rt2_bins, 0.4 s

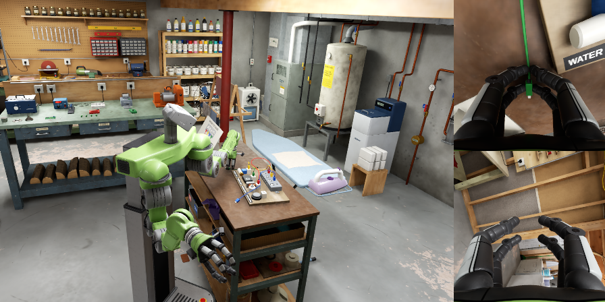R 579 -536 392, 90 -41 -11, 0 -24 97, 30, tips 18 -23 147, 18 23 147, -18 23 147, -18 -23 147. L 4 798 17, -4 -2 -100, 25 -97 1, 0, tips 19 6 148, 18 -8 147, -18 -11 146, -18 11 146. Base. Camera 871 -1230 1091, -37 84 -39, 91 42 4

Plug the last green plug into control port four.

0 128 128 128 128 128 128 194 128 128 128 128 128 128 128 128 128 128 128 128 128 129 132 128 128 128 255 128 121 121 128 137 119 128 137 119 128 119 119 128 128 128
